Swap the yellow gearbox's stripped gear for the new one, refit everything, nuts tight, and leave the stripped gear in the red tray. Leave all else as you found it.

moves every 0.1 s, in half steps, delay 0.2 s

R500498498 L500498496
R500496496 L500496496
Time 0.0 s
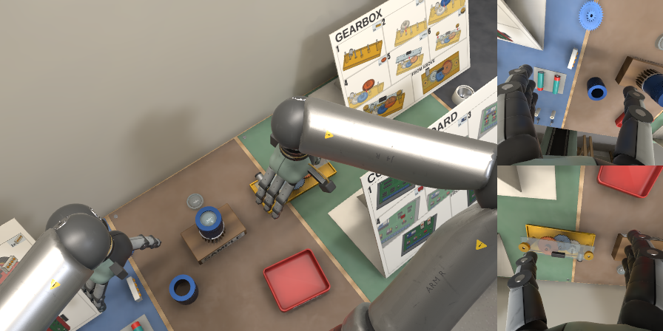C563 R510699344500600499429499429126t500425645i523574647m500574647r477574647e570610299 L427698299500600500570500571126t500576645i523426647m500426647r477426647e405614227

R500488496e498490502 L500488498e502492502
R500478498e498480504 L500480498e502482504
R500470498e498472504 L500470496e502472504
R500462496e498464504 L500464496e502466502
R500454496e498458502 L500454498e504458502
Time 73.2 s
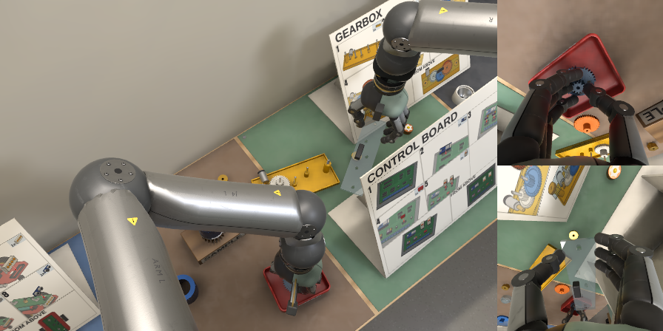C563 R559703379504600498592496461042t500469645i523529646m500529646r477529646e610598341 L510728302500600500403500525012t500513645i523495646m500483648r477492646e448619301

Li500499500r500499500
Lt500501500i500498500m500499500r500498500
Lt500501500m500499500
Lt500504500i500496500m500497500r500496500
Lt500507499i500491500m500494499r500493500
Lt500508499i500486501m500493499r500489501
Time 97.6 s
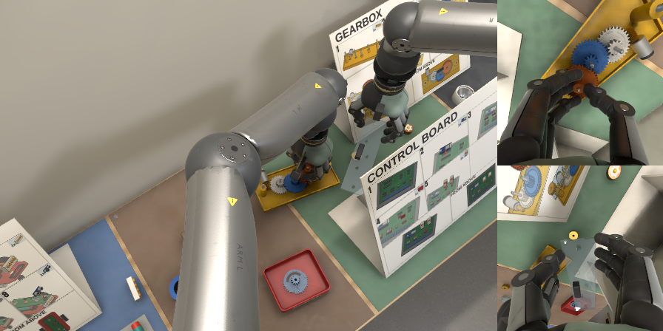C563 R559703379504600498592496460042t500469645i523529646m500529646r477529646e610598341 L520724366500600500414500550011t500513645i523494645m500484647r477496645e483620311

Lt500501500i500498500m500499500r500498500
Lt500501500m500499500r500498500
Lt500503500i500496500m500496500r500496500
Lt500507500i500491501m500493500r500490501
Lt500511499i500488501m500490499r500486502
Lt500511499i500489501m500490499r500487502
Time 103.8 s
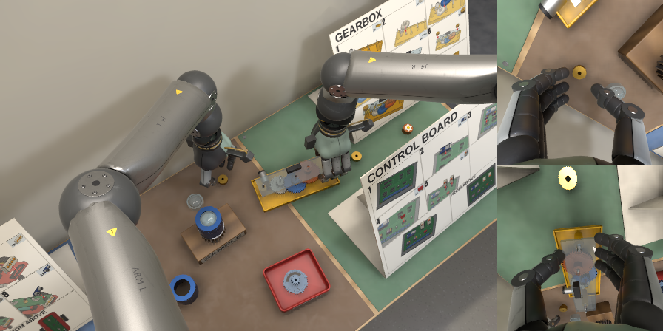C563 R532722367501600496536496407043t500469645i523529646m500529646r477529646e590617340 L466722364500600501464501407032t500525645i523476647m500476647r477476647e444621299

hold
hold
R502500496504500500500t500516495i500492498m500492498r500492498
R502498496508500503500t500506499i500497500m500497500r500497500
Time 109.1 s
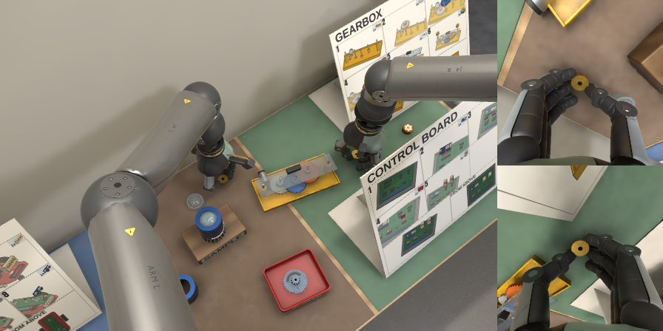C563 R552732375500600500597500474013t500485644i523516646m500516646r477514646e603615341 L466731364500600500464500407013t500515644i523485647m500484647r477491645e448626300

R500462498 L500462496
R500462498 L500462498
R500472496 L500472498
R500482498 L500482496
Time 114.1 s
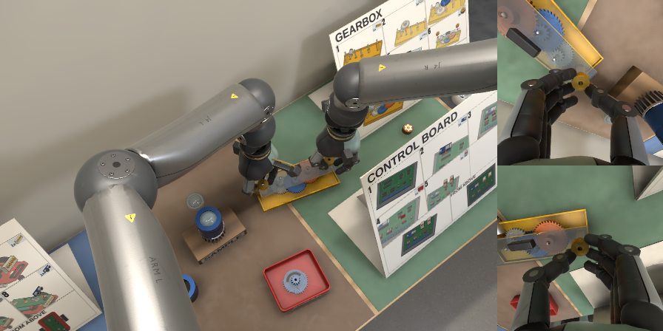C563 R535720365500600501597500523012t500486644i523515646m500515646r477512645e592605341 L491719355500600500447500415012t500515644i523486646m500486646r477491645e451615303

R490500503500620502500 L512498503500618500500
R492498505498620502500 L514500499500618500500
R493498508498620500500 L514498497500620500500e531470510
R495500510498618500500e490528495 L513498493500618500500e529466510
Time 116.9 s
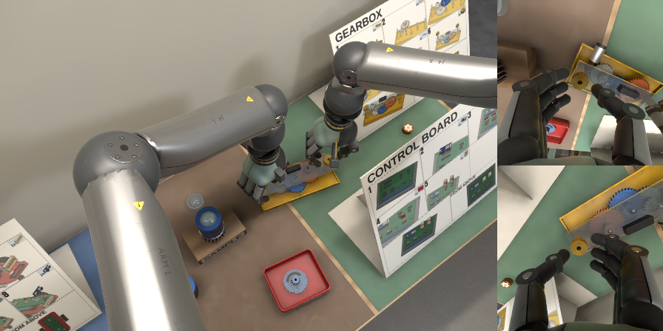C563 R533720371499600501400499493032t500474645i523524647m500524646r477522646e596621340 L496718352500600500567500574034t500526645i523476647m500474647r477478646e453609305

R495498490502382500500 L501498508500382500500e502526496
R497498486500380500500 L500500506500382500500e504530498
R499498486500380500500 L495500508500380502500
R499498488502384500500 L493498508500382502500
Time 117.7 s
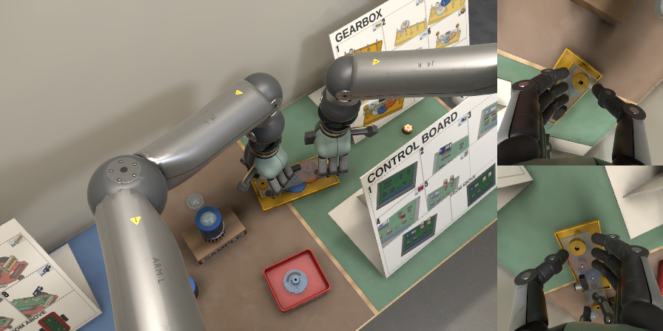C563 R532720367500600500528500404033t500474645i523525647m500524646r477524647e591609341 L495718356500600499413500549034t500527645i523476647m500475647r477476646e452620303

R511498493500382500500e480462497 L490498497502382500500e492506495
R508498495500384500500 L490498493500384500500
R508500497502388500500r500499500 L491498489500388500500e492514493
R506500498502400500500t500503500i500497500m500497500r500497500e486486497 L495500490500400500500t500497500i500503500m500503500r500503500e496492500
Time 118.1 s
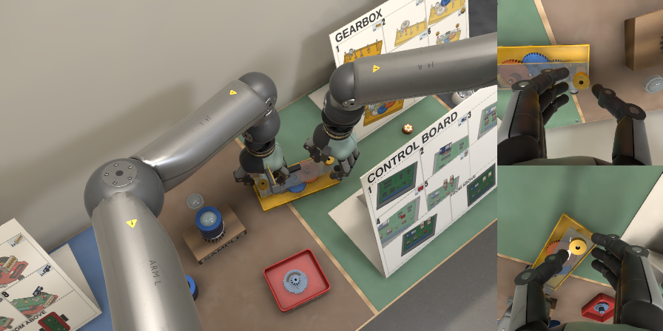C563 R533720366500600500588500452033t500474645i523525647m500524646r477524647e588600340 L493718356500600500404500473034t500527645i523476647m500475647r477476646e451622302

R504498500502424500500i500498500m500499500r500498500e502508500 L499498492500422500500i500502500m500502500r500501500e502474506
R502498500500452500500t500501500e508518503 L500498494500452500500t500499500r500501500e504478506
R504500498500480500500t500501500r500499500 L500498496500480500500t500499500m500501500
Rt500505499i500497499m500497500r500497499 L500498498t500495498i500503499m500503499r500503499
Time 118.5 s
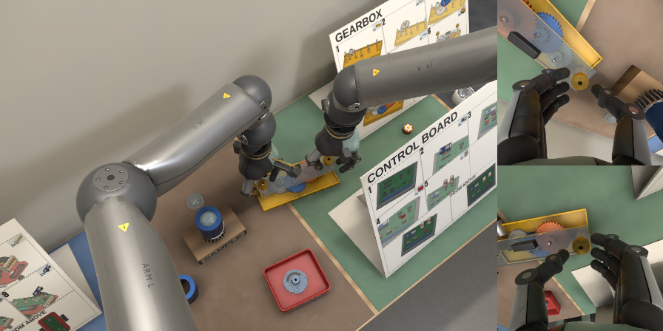C563 R534720366500600501594500533030t500475645i523523647m500523646r477522647e586597340 L491718355500600500456500410030t500525645i523477647m500477647r477477646e449621302

Rt500501500i500499500m500499500r500499500 Lt500499500i500501500m500501500r500501500
Rt500502500i500498500r500498500 Lt500497500i500502500m500502500r500501500
Rt500499500i500500501r500501500 Lt500494499i500503500m500503500r500503500
R500496498t500501500i500499500m500499500r500499500 Lt500500501i500501500m500501500r500501500
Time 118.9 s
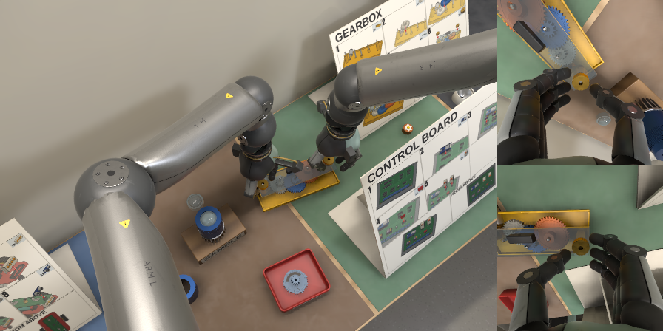C563 R535720366500600501591500541026t500478644i523521646m500522646r477521646e587598340 L491718355500600500464500407026t500522644i523479646m500479646r477479646e449620302

R500496500t500504500i500496500m500495500r500495500 L500498496t500497500i500504500m500504500r500504500
R498496500498500500500t500508500i500495500m500491500r500492500e496510500 Lt500497501i500504500m500504500r500506500
Rt500509500i500495500m500490500r500495500e496514500
Rt500504500i500495500m500501500r500495500 L500498496t500496500i500504500m500499500
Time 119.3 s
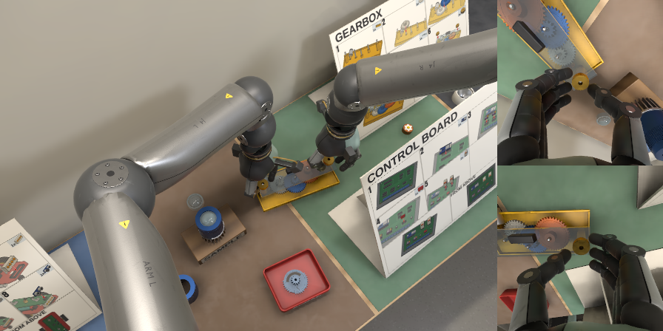C563 R535720366500600501591500541025t500478644i523521647m500521646r477520646e587598340 L491718354500600500464500407022t500520644i523481646m500480646r477480646e449620302

R500500498i500495500r500496500 L500500496t500501500i500504500m500499500r500504500
R500502498500506500500i500499500m500497499r500499500 L500502498500506500500t500501500i500504501r500504501
R498504498500526500500t500508497i500496498m500491498r500497499 L500502500500528500500t500496499i500501500m500503499r500501500
R494504496500554500500t500512495i500495497m500490498r500496498 L502502502500554500500t500489496i500503498m500506498r500502498e515486509
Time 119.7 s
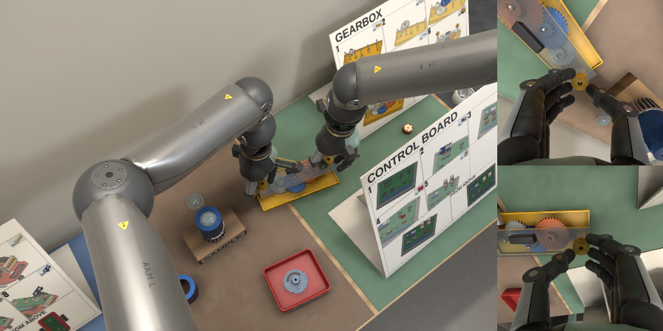C563 R535719366500600500591500541017t500484645i523517647m500518647r477514647e588599340 L491718354500600500464500407019t500518645i523485646m500481647r477486646e448620302

R492502497500586500500t500513494i500493497m500490497 L504502504500584500500
R490500499500608500500t500514494i500492497m500489497r500495498 L508500507500608500500i500505498m500506499r500502499
R492500503500616500500t500515494i500491497m500487496r500496498 L510498505500618500500t500489496i500507498m500506499r500502500
R494500506498618500500t500516493i500489496m500486495r500496498 L512498503502618500500t500488495i500508497m500507498r500503499e523470514
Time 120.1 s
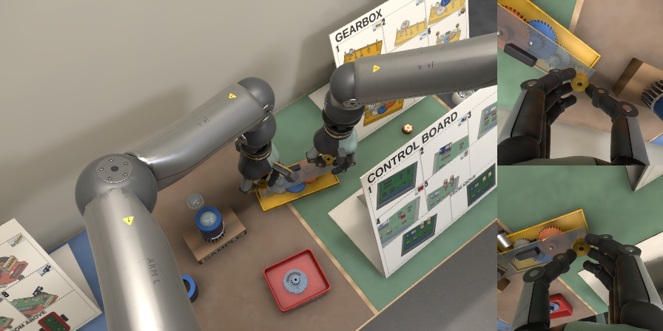C563 R534720366500600500599500513014t500486644i523516646m500517647r477510645e589602340 L491719355500600500439500421016t500516644i523485647m500483646r477489645e450617303

R495500508498620500500t500517492 L512498501500618500500t500486494i500509497m500508497r500504499e527468514
R497500508500618500500t500516492r500498499 L512498497500618500500t500484493m500509497e525468512
R499498508500618500500 L510498495500618498500t500482491i500510496m500510496r500504498e521468510
R503500508500618500500 L509498493500618500500t500482492
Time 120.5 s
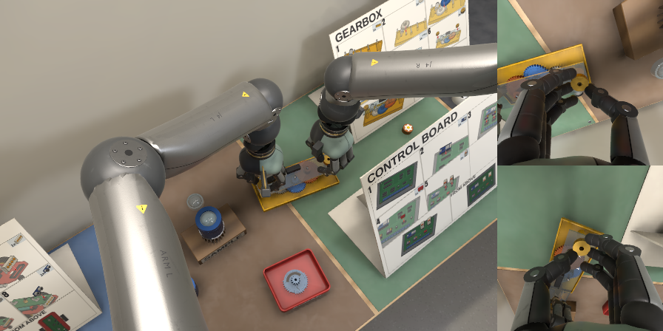C563 R532720367500600500574500432012t500487644i523516646m500517647r477506643e591611341 L493719356500600500400500497014t500515644i523486646m500483646r477491644e454611306

R503500508500620500500 L509498491500620500500t500482492i500512496m500511496r500503499
R508498507500618500500 L507498488500618500500m500512496
R510498507500616500500 L503498486500616500500
R510498505500614500500 L501498486500612500500e510482503
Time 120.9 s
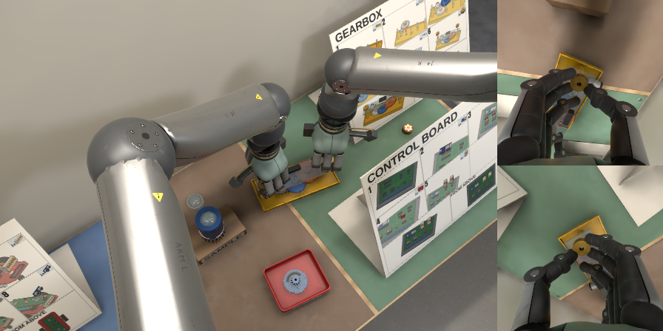C563 R531720369500600500483500402012t500487643i523516646m500517647r477505643e592618340 L496719355500600500443500582013t500514644i523486646m500483646r477495643e459604307

R510498503500612500500 L497498486500612500500e502490500
R512498501500612500500 L495498488500614498500e504490500
R512498499500612500500 L493498489500610498500e504488500
R512498497498614498500 L491498489500612500500e504490500
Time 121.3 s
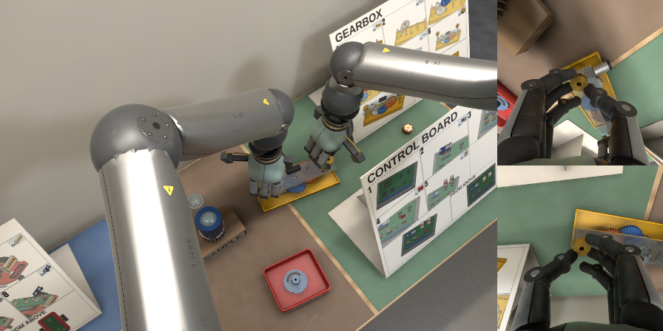C563 R533720371499600500413499450012t500488643i523516646m500517647r477505643e595624339 L496719353500600500527500596013t500514644i523486647m500483646r477496643e461599308

R510498495498612498500t500515493i500488496m500485494e502514496 L489498491502612500500e504488500
R509498493500610500500t500513494i500489496m500486495e506498500 L486498493500610500500t500484493i500511496m500511496e502492498
R507498492500596500500t500506497i500495498m500494498e502482504 L488498497500596500500t500493497i500505498m500505498e494504498
R504498494500574500500t500499500i500501500m500501500e496478506 L492498497500574500500t500500499i500499500m500499500e484518497
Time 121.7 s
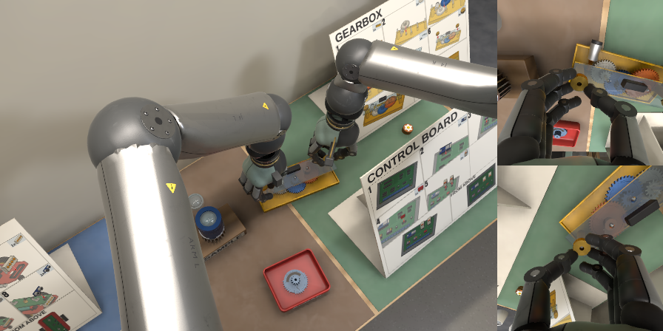C563 R535720370500600499405500532012t500488643i523516646m500517647r477505643e597628338 L495719351500600500590500544013t500514644i523486646m500483646r477496643e461595308

R502496496500546498500r500501500 L494496500500544500500t500501500r500499500e482520497
R500494498i500501500m500501500 L496494500500516500500m500499500
R498494500500484500500t500499500i500501500m500501500r500502500 L502494498500486500500t500500499i500499500m500499500r500498500e484524497
R496494502500456500500t500499500i500502500m500502500r500503500 L506494498500456500500t500501499i500498500m500498500r500497500e470544496
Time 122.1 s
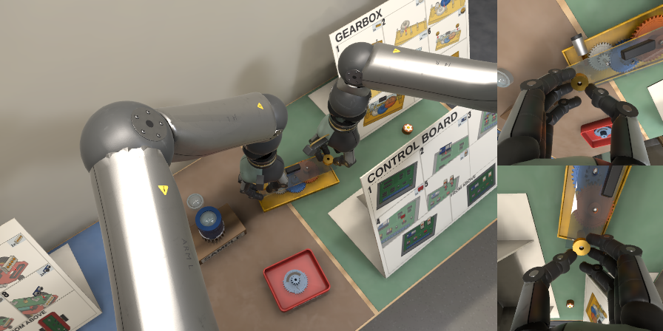C563 R536720370500600500437500578015t500486644i523518646m500519647r477505643e599625339 L494719351500600500599500489016t500516644i523484647m500482646r477496643e459597307

R492494501500426500500t500493500i500505500m500505500r500508501 L506496498500426500500t500505500i500494500m500494500r500492501
R490496501502400500500t500488501i500508500m500507500r500515503 L506498500502400500500t500510501i500490500m500490500r500484503
R488498501502386502500t500487500i500506500m500505499r500515503e480472505 L508498501502386500500i500493500m500493500r500484503
R486498497500382500500t500492501i500503500m500502500r500512503 L508498503500382500500m500497500
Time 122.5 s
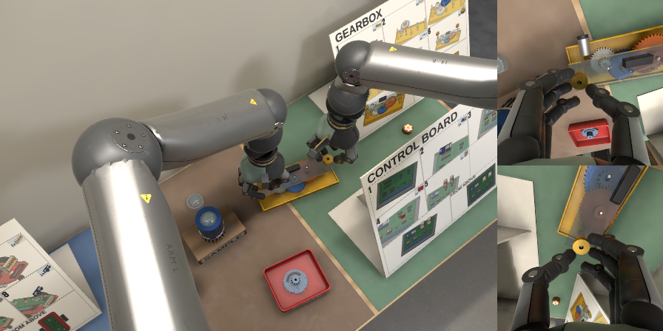C563 R535720370500600500417501555019t500484644i523520647m500521647r477508643e597623339 L494718351500600499598500519020t500518644i523482647m500480646r477493643e454604306

R488496495500382500500t500497501i500499500 L508498505500380500500t500503500m500501500r500493501e506530502
R490498493500382500500i500499500 L506500506500382502500m500502500r500496501e512524503
R493498491502380500500t500501500 L503500508500382502500m500502500
R495500488502380500500r500501500 L501498508500382500500
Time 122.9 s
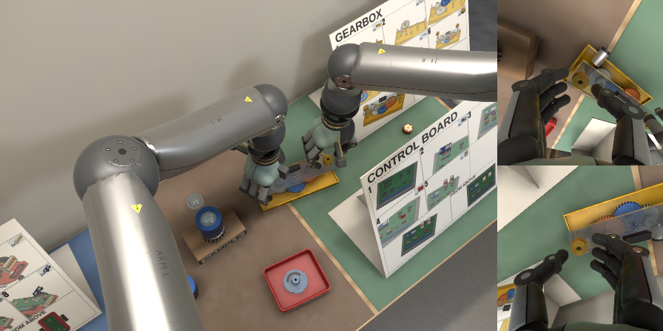C563 R533719371500600500404500472034t500473645i523525647m500525647r477523646e593616340 L496718352500600500549500587034t500526645i523475647m500473646r477478646e452611305

R497498488500380502500 L499498508500380500500
R499498486500382500500e482470501 L496498506500382500500
R501498488502382500500e480464501 L494498506500380500500
R503498488502382500500 L492498505500382500500e504510500
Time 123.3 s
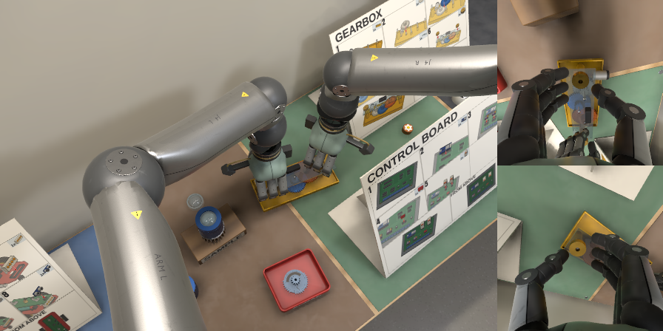C563 R531720369500600500462500407033t500474645i523525647m500525647r477524646e590610340 L496718355500600500462500593033t500526645i523475647m500475646r477476646e453617304

R505498488500382500500 L494500502500382502500e506506500
R507498488500382500500 L492498501500382502500e502502500
R509498491500384502500 L492498497500384500500e498508498
R511498493500384502500e492480497 L490496497500384500500e496514496
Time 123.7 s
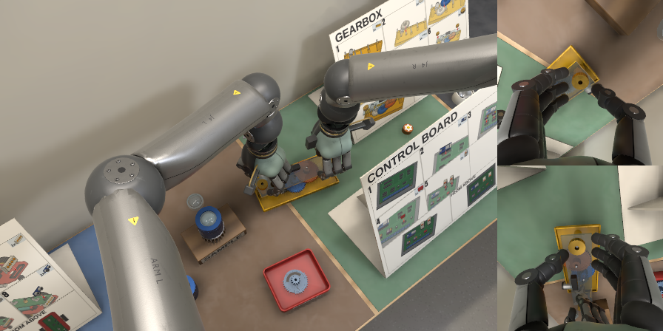C563 R532720367500600500539500408033t500474645i523525647m500525647r477524646e587602340 L494718356500600500408500539033t500526645i523475647m500475646r477476646e452621303

R510498495502388500500e494488498 L490498493500386500500e494520494
R508498499502388500500e496494498 L491500489500388500500e492518493
R506498498500400500500t500503500i500497500m500497499r500497500e506510502 L495498490500400502500t500497500i500503499m500503500r500503500e498496500
R504498500500420500500t500505499m500496499r500498500e514522505 L499500492500420500500t500496499m500502500r500502500e502474506
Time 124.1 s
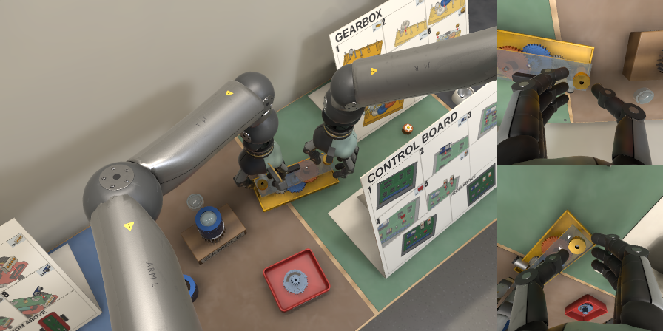C563 R534720366500600500598500480033t500474645i523525647m500525647r477524646e585597339 L492718356500600500416500445033t500526645i523475647m500475646r477476646e450623302

R504500500500448502500t500501500i500499500m500498499r500499500e512522503 L500498494500448500500t500499500i500502500m500501500r500501500e504476506
R502500498500478500500t500503500i500498500m500498500r500499500 L500498494500478500500t500498500m500501500r500501500
Rt500509498i500495499m500495499r500495499 Lt500492498i500504499m500505499r500505499
Rt500501500i500499500m500499500r500499500 L498498498t500500501i500501500m500501500r500501500
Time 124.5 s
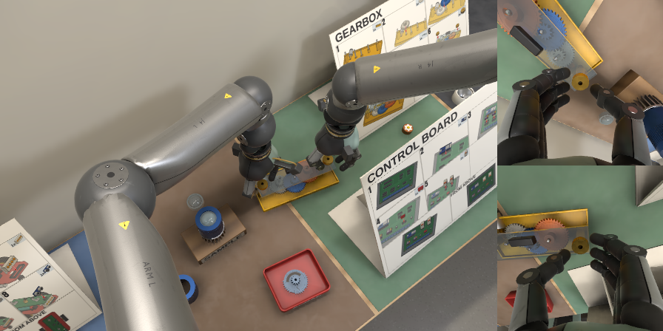C563 R535720366500600500592500539028t500477644i523522647m500522646r477522646e588599340 L491718354500600500462499407029t500524644i523478646m500477646r477478646e449620302

Rt500499500 Lt500497500i500503500m500502500r500502500
Rt500496501 Lt500503502i500499501m500499501r500499501
Rm500502501 Lt500502500
R500496500e504508502 L500496498t500502500i500499500r500499500
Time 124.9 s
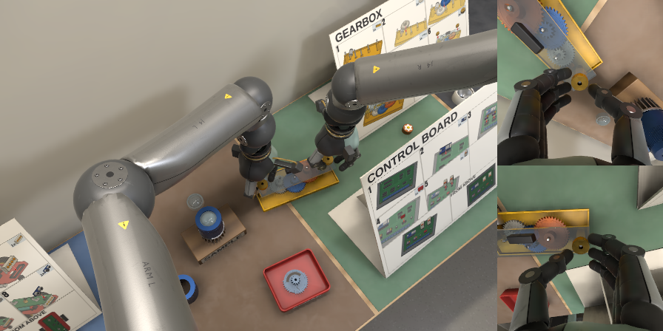C563 R535720366500600500591500541022t500480644i523520646m500520646r477520646e587599340 L491718354500600500464500407024t500521644i523479646m500479646r477480646e449620302

R498496500502500502500t500501500i500498500m500499500r500499500e508512503 L500496498502500500500t500498500i500502500m500502500r500502500
R500498500t500505500i500495500m500495500r500495500e504514500 Lt500494500i500506500m500506500r500506500
Rt500508500i500491500m500491500r500492500e502514500 L500500498t500490500i500505500r500505500
R500500498t500504500i500495500m500495500r500496500 Lt500495500i500505500m500506500r500505500
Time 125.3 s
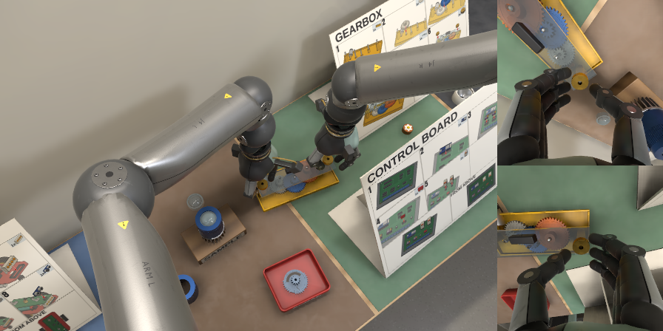C563 R534719366500600500591500541026t500478645i523521647m500521647r477521646e589600340 L491718354500600500464500407026t500523645i523479647m500479647r477479647e449620302

Rt500504500i500495500m500500499r500495500 Lt500498500i500506500m500501500r500506500
Rt500499500i500499500m500498499r500498500 L502502496i500501500m500502499r500501500
R498502498500504500500t500507497i500495498m500493498r500497499e498516500 L500502498500504500500t500491497i500503499m500506498r500503499
R498504498500524500500t500513495i500492497m500489497r500495498e504526502 L500504500500524500500t500483493i500506497m500510496r500506497
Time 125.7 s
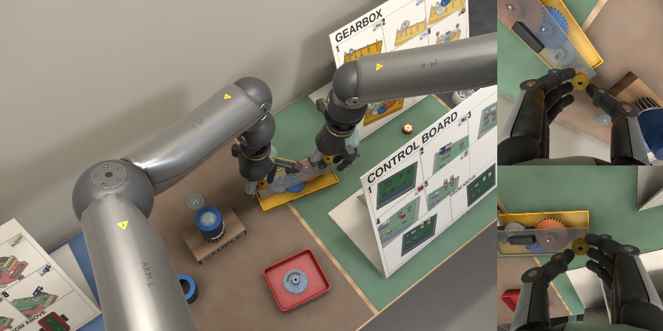C563 R534720366499600500591500541017t500483645i523515647m500517647r477515646e590601341 L491718354500600500464500407017t500518645i523485647m500483647r477485647e448620302

R496504498498550500500t500515494i500491497m500488497r500494498 L502504502500550500500t500479490i500509496m500512496r500509496
R492502497498582500500t500515493i500491496m500488496r500494497 L506502504500582500500i500510496m500512496e519478513
R490502499500606500500t500516493i500490496m500486496r500495498 L510502507500608500500t500481491i500511496m500513496r500505498
R492502503500618500500t500516492i500489496m500485495r500496498 L512500505500618502500
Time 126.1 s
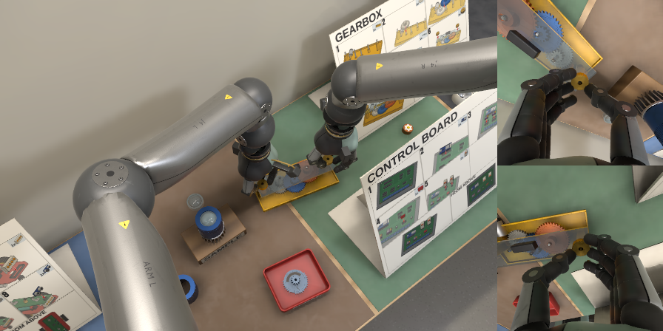C563 R534720366500600500597500523014t500485644i523514646m500517647r477510645e591605341 L491719355500600500447500415013t500514644i523486646m500484646r477491645e449619302

R494500506498620502500e496532500 L512500501500618502500
R496500506498620502500 L512500499500620500500i500512496
R497500508500620500500 L512500497500620500500
R499500508500618500500 L511500493500618500500e525468514
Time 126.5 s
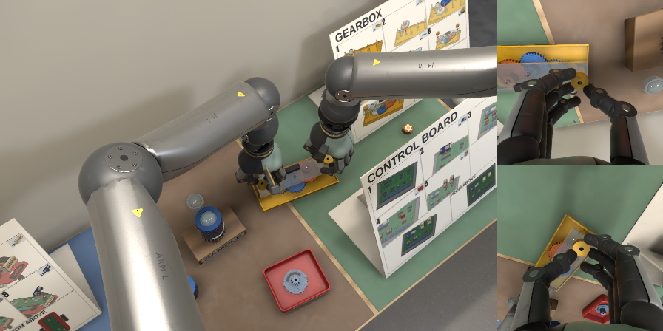C563 R532720367500600500582500443013t500487643i523514646m500517647r477505643e592612341 L493719356500600500402500482011t500513644i523486646m500485646r477495643e453613305

R501500508500618500500 L509500491500618500500e525464512
R505500508498620500500 L507500488500620500500
R507500509498618500500 L505500488500618500500
R510500507500616500500 L503500486502616500500
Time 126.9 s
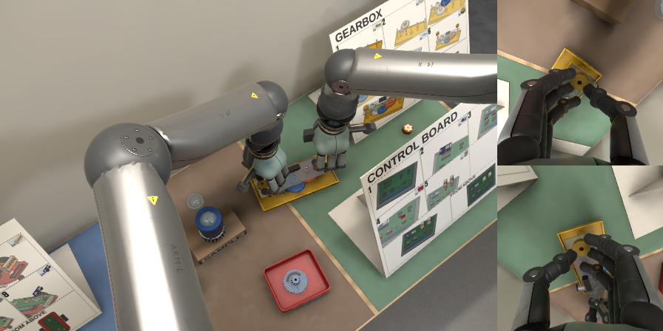C563 R531720369500600500507500400013t500487643i523514646m500517647r477505643e592618340 L495719356500600500425500566011t500513644i523485646m500485646r477496643e457605307

R510500505500614500500 L499500486502614500500e514480503
R512500505500614500500 L497500488500614502500e510488503
R512500503500612500500 L495500488500612500500e504494500
R512500501500614498500e508516497 L491500489500612500500e502490500
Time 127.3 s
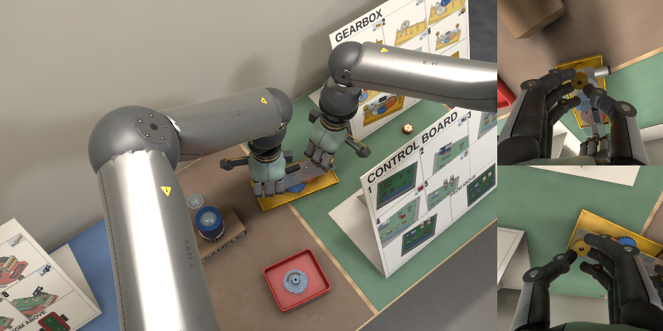C563 R532720371499600499428499431013t500487643i523514646m500517647r477505643e594624339 L496719354500600500503500600011t500513644i523485646m500484647r477496643e460599308

R512500499500614498500e508504499 L489500491502612500500e498492500
R510498497500612500500e506498500 L488500493502612500500e506488498
R510498495500612500500t500514494e508502499 L486500493500612500500t500484493i500512495m500512496e504492498
R509498493500600500500t500507498i500494498m500493498e504498500 L488500497500600500500t500492497i500506498m500506498e496502496
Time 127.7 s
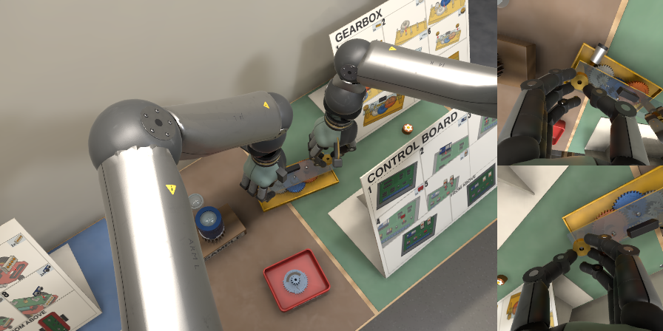C563 R534720371499600500400499498013t500487643i523515646m500517647r477505643e596627338 L496719352500600500570501572011t500513644i523485646m500485647r477496643e461596308

R506500494498576500500t500500499i500500501m500500501e498500500 L492500499500576498500t500501500i500500501m500499500e486518495
R502498496498546498500t500499500i500501500m500501500r500501500 L496498500500546498500i500499500r500499500e482522497
R502496498500520498500 L498496500500520500500m500499500e484518497
R500496500502488500500t500500499i500501499m500501499r500502500 L502496500500488500500t500500499i500499499m500499500r500498500e482526497
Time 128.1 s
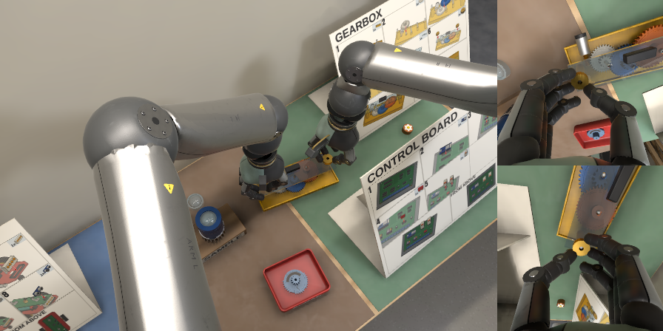C563 R536720370499600500431499572014t500486644i523515647m500518647r477505643e599627338 L494719351500600500600500496012t500514644i523485647m500484647r477496643e460596307

R500494502502460500500t500499499i500502499m500502499r500503500 L506496498500460500500t500500499i500499500m500498500r500497501e478544494
R494494502500430500500t500495500i500506500m500505500r500507501 L506496498500428500500t500505500i500495500m500495500r500493501
R488494503500402500500t500489501i500509500m500508500r500514503 L506496500500400500500t500511500i500490499m500491499r500486502
R488498501502386500500t500488501i500508500m500505500r500514503 L508498503502386500500t500513501i500490500m500493500r500485503
